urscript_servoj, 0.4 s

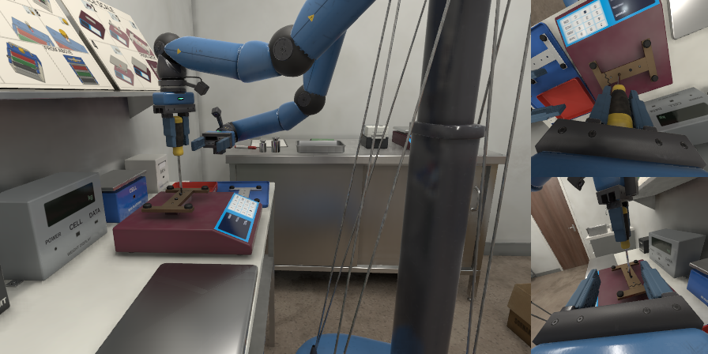R joints 38 8 67 83 -103 74, 472 -252 211, 40 91 -6, 91 -40 0, 70. L joints -37 40 61 0 -101 -9, 545 -132 244, 0 0 -100, 71 70 0, 31. Torso joints 831. Base. Camera 463 740 363, -16 -96 -25, -99 17 -1
servoj([0.6699, 0.1443, 1.1680, 1.4437, -1.7998, 1.2893]) # right
rq_move(65) # right
servoj([-0.6408, 0.7030, 1.0617, 0.0010, -1.7673, -0.1549]) # left
rq_move(171) # left
set_torso([0.831])
set_base([0.000, 0.000, 0.0000])

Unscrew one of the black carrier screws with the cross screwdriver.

servoj([0.6688, 0.1474, 1.1639, 1.4436, -1.7985, 1.2895]) # right
servoj([-0.6432, 0.7092, 1.0348, 0.0027, -1.7469, 0.8207]) # left
rq_move(255) # left
set_base([0.000, 0.000, 0.0005])
